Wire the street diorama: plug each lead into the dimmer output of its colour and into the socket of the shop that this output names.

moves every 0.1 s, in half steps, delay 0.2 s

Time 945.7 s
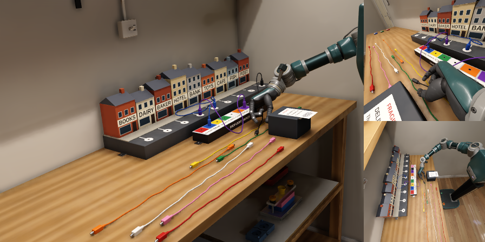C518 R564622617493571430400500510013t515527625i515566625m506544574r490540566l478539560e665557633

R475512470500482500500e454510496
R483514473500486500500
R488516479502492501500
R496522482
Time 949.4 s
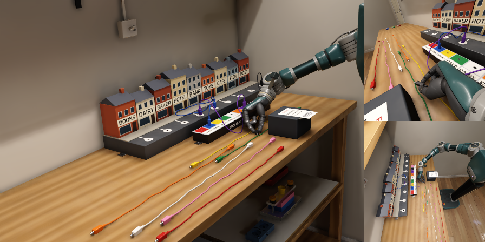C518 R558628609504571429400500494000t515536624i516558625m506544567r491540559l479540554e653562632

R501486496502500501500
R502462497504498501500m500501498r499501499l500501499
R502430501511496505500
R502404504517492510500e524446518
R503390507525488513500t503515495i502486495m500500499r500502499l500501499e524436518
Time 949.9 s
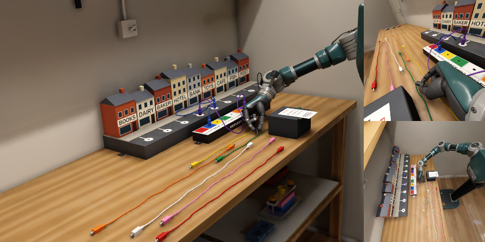C518 R558625609504572430400499494000t515536624i516558625m506545564r490541557l479541552e655560632

R503386512527488514500e524434515
R504386522528486516500t503517494i503483493
R505390531530486517500t503520492i504480491
R507396537531486518500t504523491i505477490
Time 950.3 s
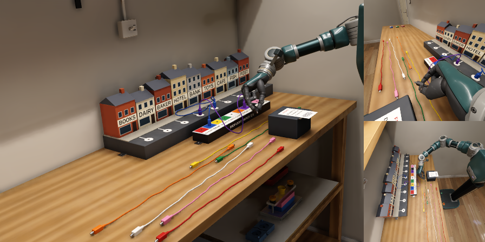C518 R558604612502582443401492486000t515536624i516558625m506545563r490543556l478542551e660548636

R508404543534486517500t503516495i502484494
R510416551534484517500t503512496i501488495e516460502
R509428556533484519500
R508444560531484518500
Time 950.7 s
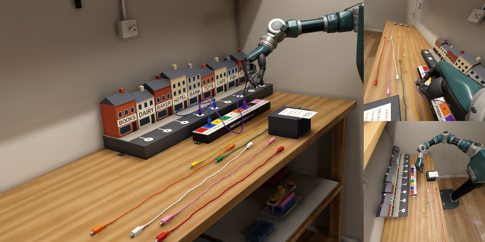C518 R560583621496593463405485474000t515537624i516558625m506545562r490543556l478542551e665539637

R509456563533486516500
R509470563533486516500
R510480564533486519500
R510496564533484519500
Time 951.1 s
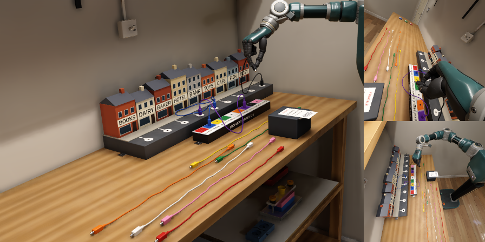C518 R561571635487598484410481460000t516537624i516558625m506545562r490543556l478542551e668533637

R510510561534486517500
R508526560534486517500
R508538557533486519500e514516498
R508554553533486519500e518520496
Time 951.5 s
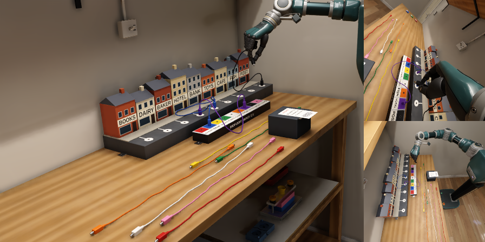C518 R563569649475597506418482446000t516537624i516558625m506545562r490543556l478542551e670534636

R506568546533486519500
R505584541533484519500
R504598535534484517500
R503604527533486516500
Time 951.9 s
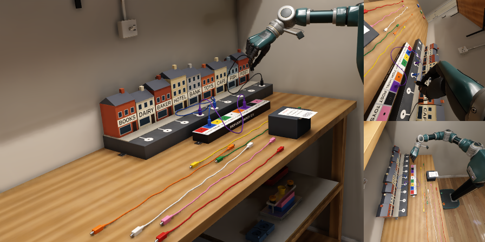C518 R564580662461589525426486434000t516537624i516558625m506545562r490543556l478542551e673539636

R501604516528488516500e501550491
R500592510522490514500e496544492
R499570504517494510500
R500542500513496507500
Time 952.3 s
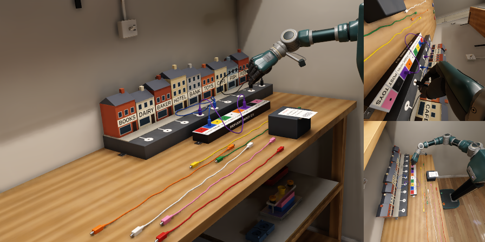C518 R564600669448576538435493425000t516537624i516558625m506545562r490543556l478542551e675549634

R500516497
hold
hold
hold
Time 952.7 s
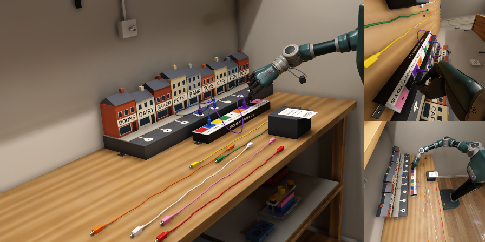C518 R564611670443570543438497422000t516537624i516558625m506545562r490543556l478542551e674554633

hold
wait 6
R501500496508500503500
R500504493514500505500
R503508492518500506500
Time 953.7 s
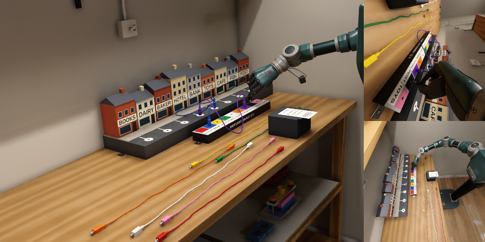C518 R564611670443570543438497422000t516537624i516558625m506545562r490543556l478542551e674554633

R503508492516500505500
R502512494509500504500
R501512498
R502514501
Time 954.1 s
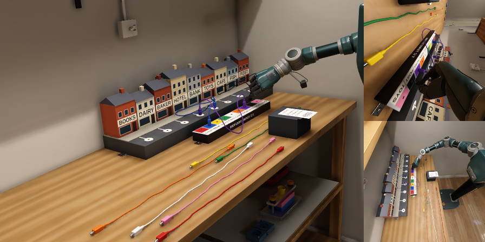C518 R564612670441562551438504422000t516537624i516558625m506545562r490543556l478542551e677555632

R500510503
Rt503514495i502486495
R501508498501500498500t504517494i503483494
Rt504520492i504480492
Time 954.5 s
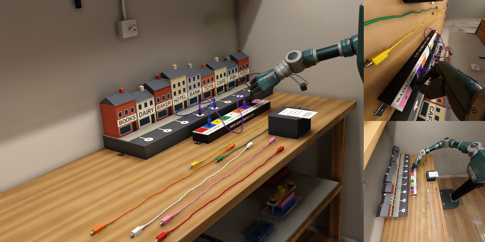C518 R564614670440561551438504422000t516536624i516558625m506545562r490543556l478542551e677557632

Rt504523490i504477490
Rt504525489i503474488
Rt504527487i502471485
hold
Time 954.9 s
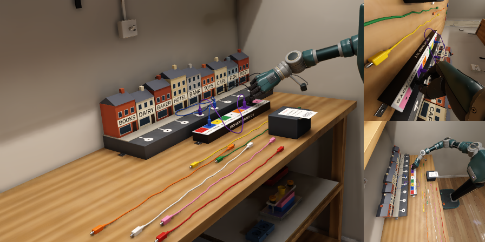C518 R564615670440561551438504422000t517537623i519558625m506545562r490543556l478542551e676557632

hold
Ri506472486
hold
R501502498502500501500
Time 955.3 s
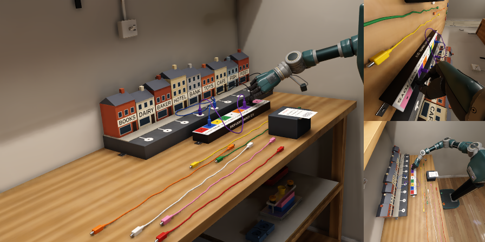C518 R564615670440562551438504422000t516538623i516558625m506545562r490543556l478542551e676557632

R503508500504500505500
R506512502505500506500
R506516502
R503518502
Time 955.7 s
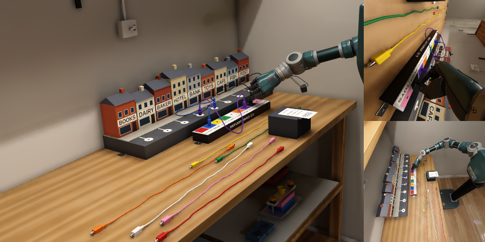C518 R564615670438559552438504422000t516538623i516558625m506545562r490543556l478542551e677558631

hold
hold
R504518501503500502500
R506518499506502505500t505529486i506469484
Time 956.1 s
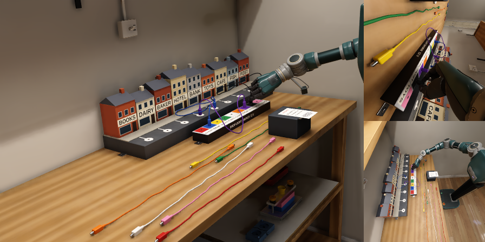C518 R564615671437557553438504422000t516538623i516558625m506545562r490543556l478542551e677560631

R504520498506516502500i507468483
R500520497501530498500t506530485
R500518497500532497500
R501518498500524497500
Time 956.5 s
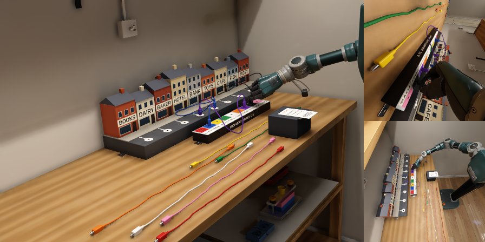C518 R565616670439554559432504426000t516538623i516558625m506545562r490543556l478542551e679561630

R501518498500518497500
R501518496500518497500
R502518497500514497500
R503514500500502497500
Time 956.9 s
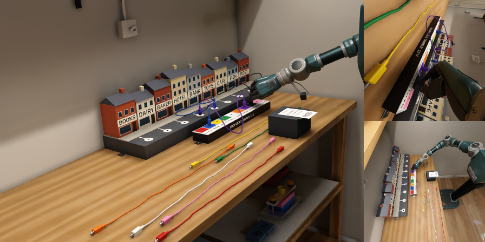C518 R564616670449553568421503438000t515538623i516558625m506545562r490543556l478542551e678553632

R504512501500490497500
R508510506500486497500
R510510507500486497500
R509510509501482498500
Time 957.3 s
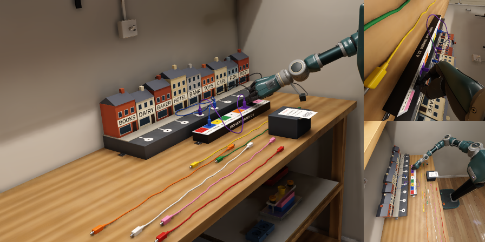C518 R564617670449554567422504438000t515539623i516559625m506545562r490543556l478542551e677552633

R509510509501472498500t506527487
R507510510501468498500
R507510507501480498500
hold
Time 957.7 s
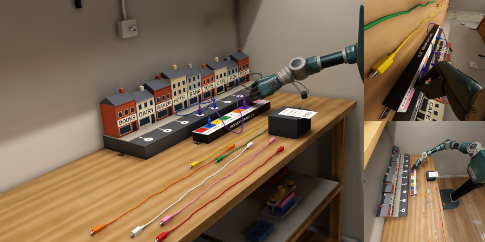C518 R564617670439554558433504426000t516540622i515560626m506545562r490543556l478542551e680563629

hold
R503506502t504524489
R503502500
R501498498
R501494496
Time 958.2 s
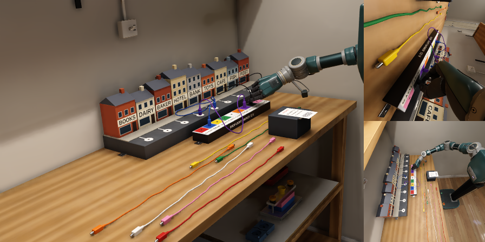C518 R565617670436554555437504422000t517541622i515561626m506545562r490543556l478542551e679565628

Ri508464480
R501494498
hold
hold
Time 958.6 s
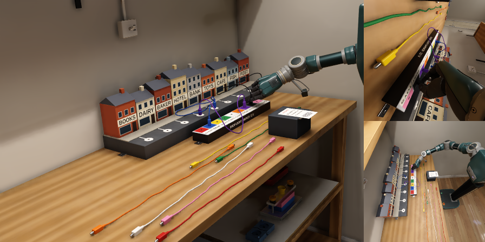C518 R565617670436554555437504422000t518540623i515560626m506545562r490543556l478542551e679564628

R502498497
R501500496t501520491i505472487
Rt500507498i501490497
Rt500499500i500501500
Ri499501500
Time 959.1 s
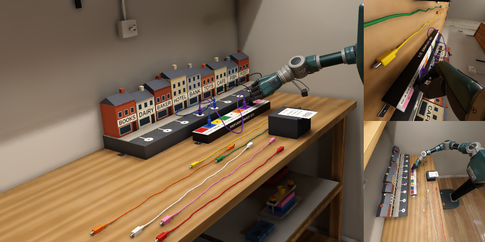C518 R565616670436554555437504422000t518539623i516560626m506545562r490543556l478542551e679564628

Rt501498500i500501500
Rt501498500i500501500
Rt500493500i500505499m500500502r500499501l500499501
Rt498491500i499507499r500499502
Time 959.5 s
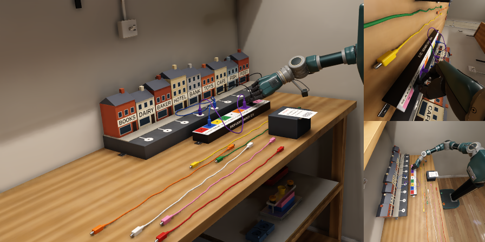C518 R565617670436554555437504422002t518537623i515563626m506545562r490543556l478542551e679564628

Rt498492501i500504500m500499507r500498506l501498505
Rt498495501i500501500m500497506r500499504l501499504
R502496497m500499507r500498506l501499506
R515482486t499499500m500500505r500499505e518482503
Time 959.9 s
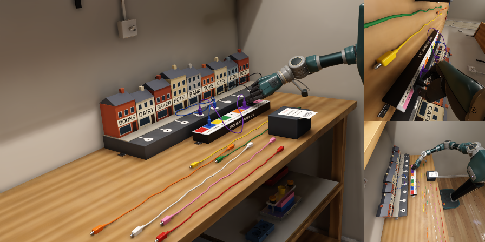C518 R565617670436554555437504422013t517528624i515569626m507544567r490542560l478540554e679564628

R525466476497502500500t499501500m500501504r500499505l500499504e532466503
R520450472488506499500i500499500r500500502l500500502
R506440475477512498500r500500501l500500501
R492438470471516496500
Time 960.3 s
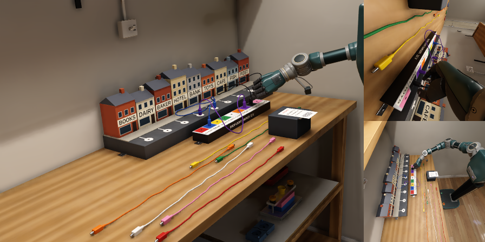C518 R568612667437555555436503423014t515527624i515568625m507543573r490540566l479539559e683561629

R485442462468518497500i500499500
R481450451468520497500
R478458442466520495500
R474466434465520497500
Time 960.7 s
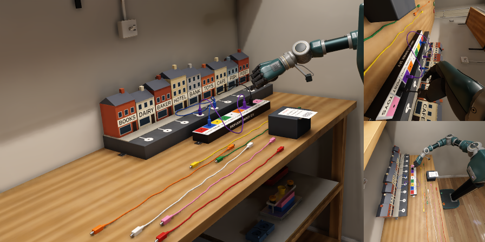C518 R566601661444567549428489432013t515528624i515567625m507543574r490540566l478539560e685552631

R473474428465520497500
R472484426465520497500e479482509
R471490427467520498500e474490508
R472498430468520497500
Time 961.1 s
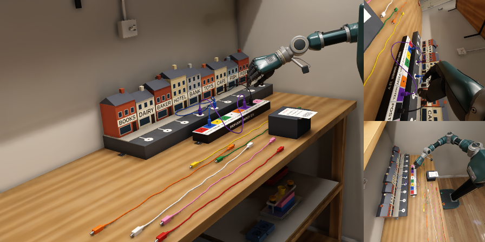C518 R561595648452578539419477447012t515528624i515567625m507543574r490540566l478539560e683546632

R473504431466520495500
R477512439465520497500
R480518449467520498500
R485524462468520497500
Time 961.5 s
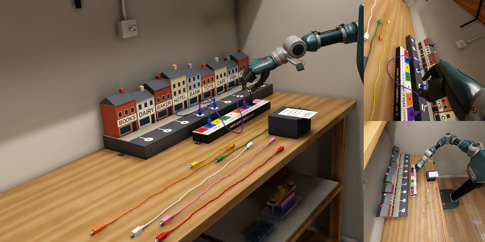C518 R555595633458587526412468465012t515528624i515567625m507543574r490540566l478539560e678546634

R488526472471518496500
R493524483477514498500
R497518490486508499500
R499508494493504500500
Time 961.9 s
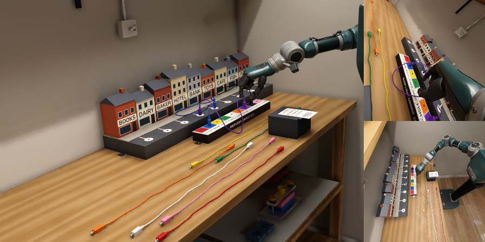C518 R552601626462592511408464485012t515528624i515567625m507543574r490540566l478539560e674552633

hold
hold
hold
B500504500
B500516500
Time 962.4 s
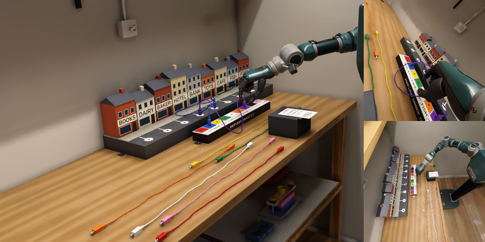C518 R552603625463592507408464489012t515528624i515567625m507543574r490540566l478539560e673554633

B500532500
B500547500
B500556501
R499500494 B500559501
